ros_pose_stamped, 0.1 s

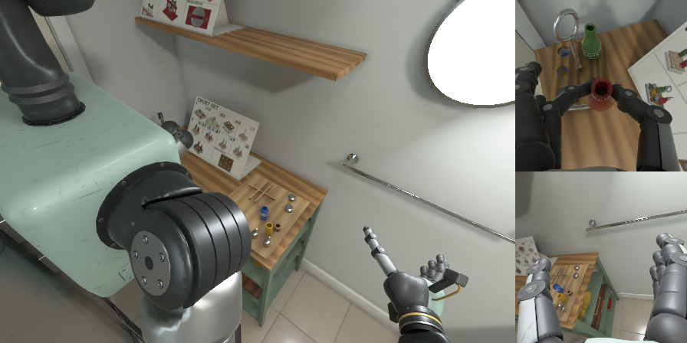R 409 -464 392, 91 35 -21, 30 -92 -25, 126, tips 0 -75 145, 23 74 147, 0 74 147, -23 74 147. L 454 528 183, 26 73 -63, 94 -35 -2, 19, tips 0 20 144, 23 -78 145, 0 -17 146, -23 -81 144. Base. Camera 4 -382 851, 58 45 -68, 64 -76 4
right_pose: {position: {x: 0.4091, y: -0.4642, z: 0.3918}, orientation: {x: -0.777, y: -0.040, z: -0.598, w: 0.194}}
right_gripper: {position: 0.1261}
right_thumb: {thumb_x: 0.0000, thumb_y: -0.0753, thumb_z: 0.1451}
right_index: {index_x: 0.0230, index_y: 0.0737, index_z: 0.1467}
right_middle: {middle_x: 0.0000, middle_y: 0.0737, middle_z: 0.1467}
right_ring: {ring_x: -0.0230, ring_y: 0.0737, ring_z: 0.1467}
left_pose: {position: {x: 0.4543, y: 0.5278, z: 0.1834}, orientation: {x: -0.743, y: -0.510, z: -0.351, w: 0.252}}
left_gripper: {position: 0.0191}
left_thumb: {thumb_x: 0.0000, thumb_y: 0.0198, thumb_z: 0.1444}
left_index: {index_x: 0.0230, index_y: -0.0775, index_z: 0.1450}
left_middle: {middle_x: 0.0000, middle_y: -0.0170, middle_z: 0.1458}
left_ring: {ring_x: -0.0230, ring_y: -0.0814, ring_z: 0.1439}
base: {forward: 0.0000, left: 0.0000, turn_left: 0.000}

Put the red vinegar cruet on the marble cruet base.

right_pose: {position: {x: 0.4093, y: -0.4634, z: 0.3921}, orientation: {x: -0.776, y: -0.041, z: -0.598, w: 0.194}}
right_index: {index_x: 0.0230, index_y: 0.0736, index_z: 0.1468}
right_middle: {middle_x: 0.0000, middle_y: 0.0736, middle_z: 0.1468}
right_ring: {ring_x: -0.0230, ring_y: 0.0736, ring_z: 0.1468}
left_pose: {position: {x: 0.4598, y: 0.5662, z: 0.1771}, orientation: {x: -0.719, y: -0.543, z: -0.341, w: 0.268}}
left_gripper: {position: 0.0046}
left_thumb: {thumb_x: 0.0000, thumb_y: 0.0075, thumb_z: 0.1398}
left_middle: {middle_x: 0.0000, middle_y: 0.0009, middle_z: 0.1390}
left_ring: {ring_x: -0.0230, ring_y: -0.0811, ring_z: 0.1441}
base: {forward: 0.0001, left: 0.0001, turn_left: 0.000}
